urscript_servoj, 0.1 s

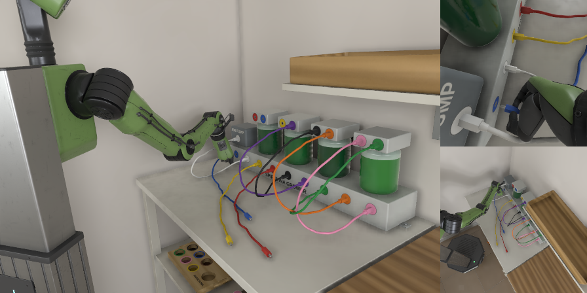R joints 46 7 57 -84 146, 717 -257 43, 75 22 -62, -47 -48 -74, 2, tips 17 34 107, 18 56 108, 6 45 61, -11 44 55. Torso joints 736. Base. Camera -625 -701 508, 90 32 -28, 32 -95 -6
servoj([0.7958, 0.1285, 0.9929, -1.4608, 2.5445])
rq_move(249)
set_thumb([0.017, 0.034, 0.107])
set_index([0.018, 0.056, 0.108])
set_middle([0.006, 0.045, 0.061])
set_ring([-0.011, 0.044, 0.055])
set_torso([0.736])
set_base([0.000, 0.000, 0.0000])

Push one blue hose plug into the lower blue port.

servoj([0.7949, 0.1297, 0.9938, -1.4612, 2.5441])
rq_move(255)
set_thumb([0.021, 0.060, 0.089])
set_index([0.024, 0.032, 0.089])
set_middle([0.006, 0.045, 0.062])
set_ring([-0.011, 0.043, 0.055])
set_base([0.000, 0.000, 0.0001])
